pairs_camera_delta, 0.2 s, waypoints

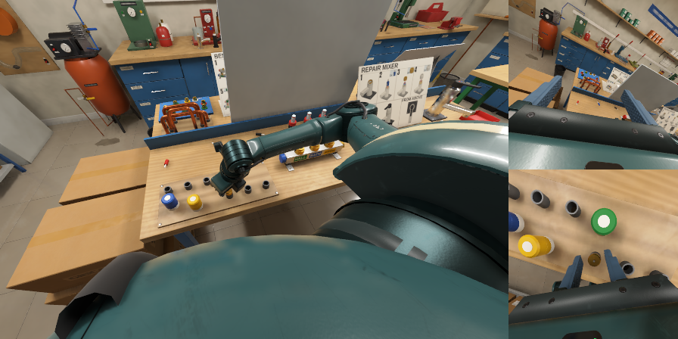R -89 63 568, -24 45 86, 69 -55 47, 40. L -375 -84 84, -16 -58 80, 94 -33 -5, 110. Base. Head -35 50. Camera 519, 0 -65 -76

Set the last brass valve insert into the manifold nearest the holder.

R: position x=+0 y=+4 z=+5 rotation rx=+0.1 ry=-0.1 rz=+0.1 | L: position x=+0 y=+0 z=+0 | base forward=-1 left=+0 turn_left=+0.0 | head pan=+0.2 tilt=-0.1
